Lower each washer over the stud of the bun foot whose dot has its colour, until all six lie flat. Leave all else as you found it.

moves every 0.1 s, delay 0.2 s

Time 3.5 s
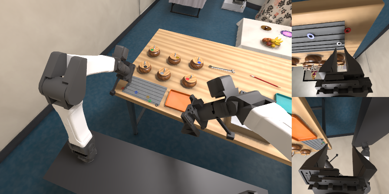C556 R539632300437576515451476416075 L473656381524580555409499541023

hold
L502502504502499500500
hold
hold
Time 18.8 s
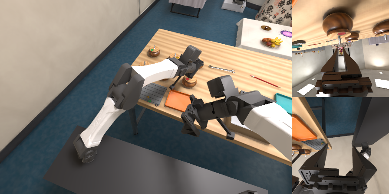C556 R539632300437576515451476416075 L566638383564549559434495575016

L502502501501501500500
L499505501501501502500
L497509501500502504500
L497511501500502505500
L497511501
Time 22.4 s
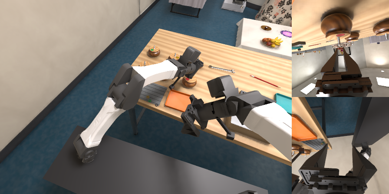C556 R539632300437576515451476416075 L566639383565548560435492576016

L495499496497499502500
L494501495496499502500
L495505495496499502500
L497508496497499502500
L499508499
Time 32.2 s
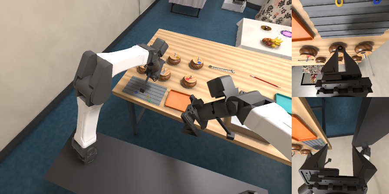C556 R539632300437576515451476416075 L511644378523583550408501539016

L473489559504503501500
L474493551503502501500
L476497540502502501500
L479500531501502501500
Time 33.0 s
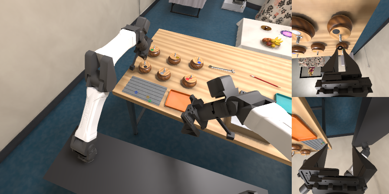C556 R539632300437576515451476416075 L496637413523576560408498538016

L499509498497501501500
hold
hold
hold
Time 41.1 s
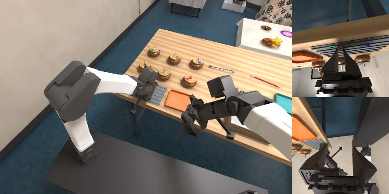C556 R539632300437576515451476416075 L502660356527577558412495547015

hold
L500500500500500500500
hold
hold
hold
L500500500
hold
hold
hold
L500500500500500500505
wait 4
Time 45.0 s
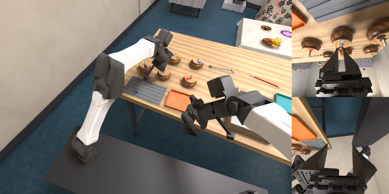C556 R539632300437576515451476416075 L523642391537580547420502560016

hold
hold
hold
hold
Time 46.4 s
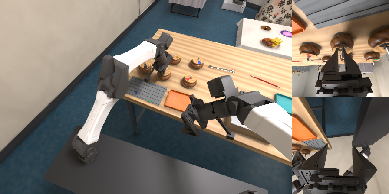C556 R539632300437576515451476416075 L524648390535583543419504559016

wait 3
L500500500500500500505
hold
hold
L499497499
L498493497
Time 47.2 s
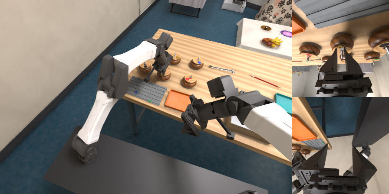C556 R539632300437576515451476416075 L524648390535583543419504559021

L498486498501498498500
L499478500502495496500
L503473504504490490500
L507472509506483483497
L510474512506477475500
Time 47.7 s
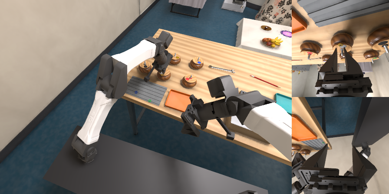C556 R539632300437576515451476416075 L523644390536582544418505557021

L512474515507471468497
L511474515507466460500
L509474514506462454500
L506472512505461448500
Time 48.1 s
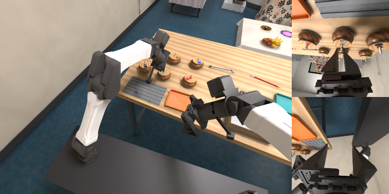C556 R539632300437576515451476416075 L523641389540575552411518542015

L505469512505461443500
L504466510505462438500
L503464509505464435500
L503467506504468435500
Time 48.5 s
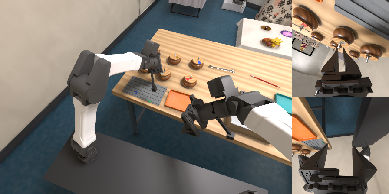C556 R539632300437576515451476416075 L521641387545557569418557506015

L502473503503472436500
L500484500502476442500
L498495499500481450500
L499501501500486461500
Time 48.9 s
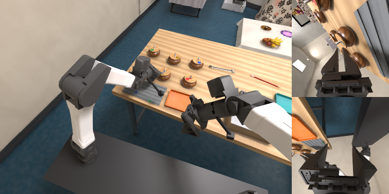C556 R539632300437576515451476416075 L520642385546539580450586487015

L502499505501490472500
L503494508
L503492509
L501492507503497492500
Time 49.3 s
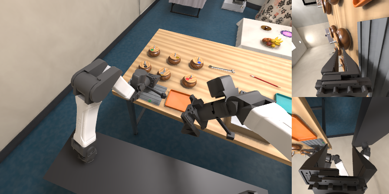C556 R539632300437576515451476416075 L519648384545526585484596479015

L501493505
hold
hold
L502499502500500499500
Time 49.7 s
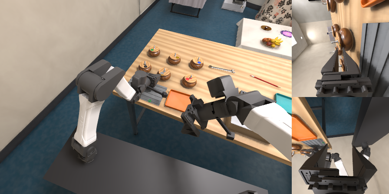C556 R539632300437576515451476416075 L520647385545522586489597480015

L505502502499501499500
L506504503
L506506503498502500500
L505506503
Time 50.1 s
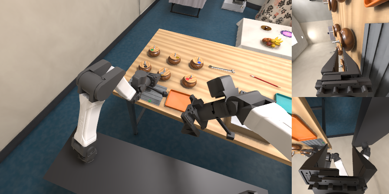C556 R539632300437576515451476416075 L520647386545522586490598481015

L504505503498501500500
L503505503
hold
hold
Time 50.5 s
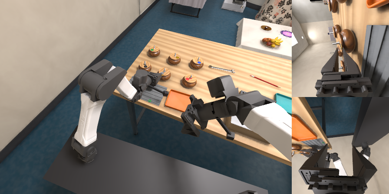C556 R539632300437576515451476416075 L521647388546521586490598481015

L501504500
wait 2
L500505499498500500496
hold
L500505499498500500497
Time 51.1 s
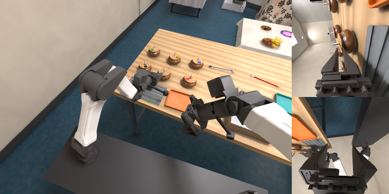C556 R539632300437576515451476416075 L521647388546522586490598481015

hold
L500504500498500500497
hold
hold
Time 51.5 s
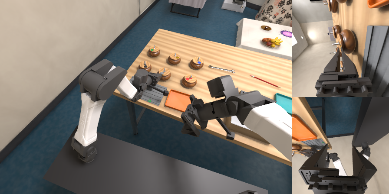C556 R539632300437576515451476416075 L522647388546522586490598481001

hold
L500499499499500500500
L500493499
L501489500499501501500
L504485502497503503500
L512484511495506505500
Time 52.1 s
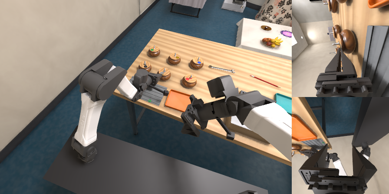C556 R539632300437576515451476416075 L522646388546522586490598480001

L521484523493510506500
L530483540494512505500
L536485553495513505500
L540492560496513504500
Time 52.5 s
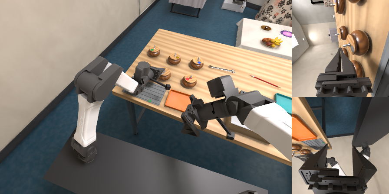C556 R539632300437576515451476416075 L525637394549521585490598482001

L539497560497513503500
L535505554497512503500
L529512545497511503500
L523517535497509503500
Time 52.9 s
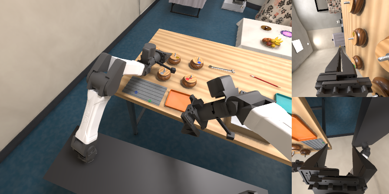C556 R539632300437576515451476416075 L538627417558516580490599487001

L517519526498507503500
L512520517
L508519510497504503500
L505518507497504503500
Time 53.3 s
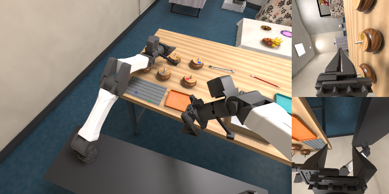C556 R539632300437576515451476416075 L544628428563515576489599490001

L504517505
L503517505498503502500
L503517505
L503516505
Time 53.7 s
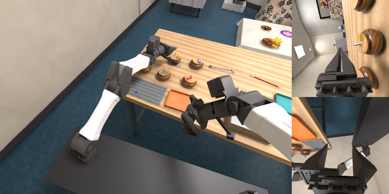C556 R539632300437576515451476416075 L545631431565516574488599490001

L502515505499502501500
L502516504498502502500
L501518502
L501519501
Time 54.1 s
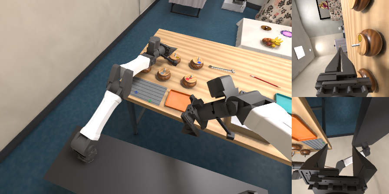C556 R539632300437576515451476416075 L546633432566515574488599490001

L501517499
L500513499498501502500
L500509499
hold
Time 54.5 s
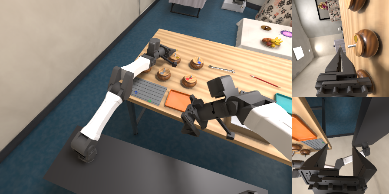C556 R539632300437576515451476416075 L547637433566517573487599489001

hold
L499508499499500501500
L499509499
L498512499498499501500
L498508500
L499507501500499500500
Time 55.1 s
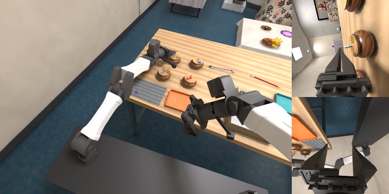C556 R539632300437576515451476416075 L546640432566519573486598487001

L499504502500499500500
L499506502
L499507502
L499504501
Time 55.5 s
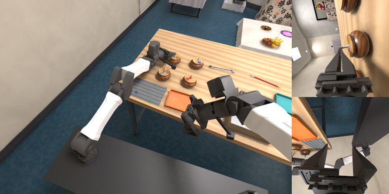C556 R539632300437576515451476416075 L546641432566520573486598486001

L499500501
L498499500499499501500
L498501500
L497502499
L498503500499499501500
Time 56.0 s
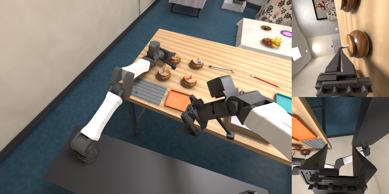C556 R539632300437576515451476416075 L546642433565520573486598486001

L499507500498500501500
L500512500
L500512500
L500513499
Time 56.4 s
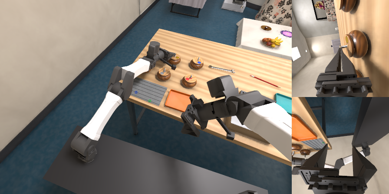C556 R539632300437576515451476416075 L546642432565520573486598486001

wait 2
L500507500
L500506500499500500500
L501508500
L501511500499501500500
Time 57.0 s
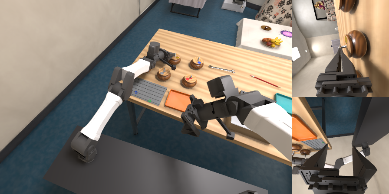C556 R539632300437576515451476416075 L546643432565520573486598485001

L501512500
L500512500
hold
L500506499
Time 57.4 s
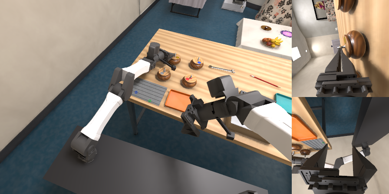C556 R539632300437576515451476416075 L546645432565520573486598486001

hold
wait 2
L501505500
L501508500
L501510500
